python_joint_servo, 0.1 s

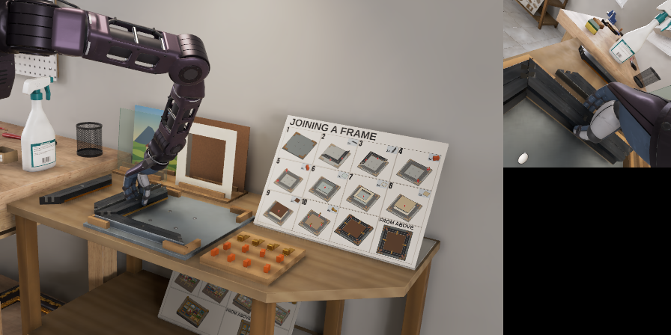R joints 79 48 -136 87 -19 17 77, 419 -202 27, 0 -2 -100, 25 97 -2, 31, tips 13 17 104, 18 61 105, 4 61 105, -11 61 102, -23 57 92. Torso joints 832. Base. Camera -920 -857 585, 92 24 -29, 27 -96 6
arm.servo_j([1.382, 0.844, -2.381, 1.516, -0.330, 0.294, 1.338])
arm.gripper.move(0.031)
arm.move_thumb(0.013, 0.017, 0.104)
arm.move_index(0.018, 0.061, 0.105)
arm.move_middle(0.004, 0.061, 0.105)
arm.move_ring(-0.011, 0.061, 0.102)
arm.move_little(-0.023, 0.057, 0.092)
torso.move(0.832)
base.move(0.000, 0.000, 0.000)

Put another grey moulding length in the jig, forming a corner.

arm.servo_j([1.357, 0.836, -2.364, 1.496, -0.327, 0.296, 1.329])
arm.gripper.move(0.016)
arm.move_thumb(0.015, 0.039, 0.098)
arm.move_index(0.017, 0.047, 0.102)
arm.move_middle(0.003, 0.055, 0.104)
arm.move_ring(-0.011, 0.058, 0.101)
arm.move_little(-0.023, 0.058, 0.092)
